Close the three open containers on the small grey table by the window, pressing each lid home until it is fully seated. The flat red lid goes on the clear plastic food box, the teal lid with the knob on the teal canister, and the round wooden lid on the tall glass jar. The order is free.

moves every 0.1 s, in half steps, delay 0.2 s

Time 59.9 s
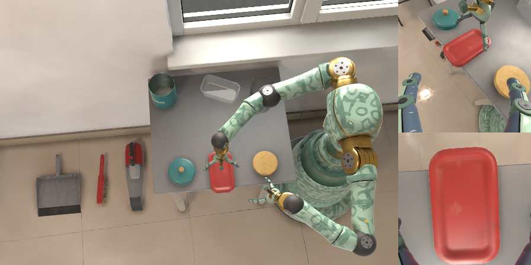C570 R504946374503593464400500491083t500435586i500565586e550900431 L537916346440566545559500580083t500550596i500451597e618892296

R503498502
hold
R503500502t500504503i500496503
R505514504i500495504
R505532504i500496503
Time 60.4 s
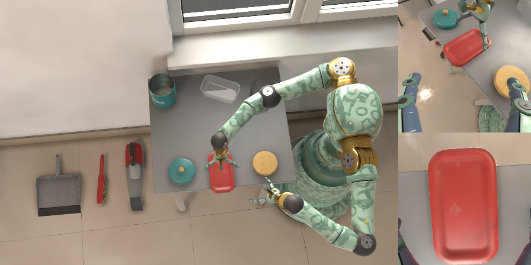C570 R504946374503593464400500491083t500435586i500565587e550900431 L537916346440566545559500580083t500550596i500451597e618892296

R505540504t500502502i500496502
R505538504t500500501i500499500
R505532504i500501499
R505522504
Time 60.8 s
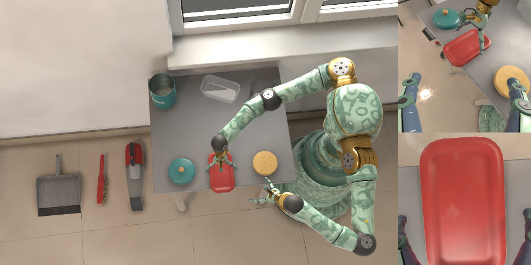C570 R504953374503593464400500491083t500439589i500560590e551903429 L537916346440566545559499580083t500550596i500451597e618892296

R505510504
R505502504
hold
hold
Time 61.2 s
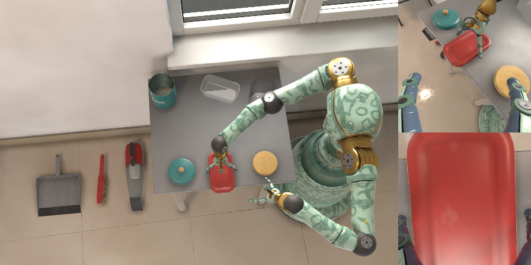C570 R504958374503593464400500491083t500438589i500561589e553905427 L537916346440566545559500580083t500550596i500451597e618892296

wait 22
Rt500512507i500495503
hold
Rt500510505i500496503
Rt500500499i500496503
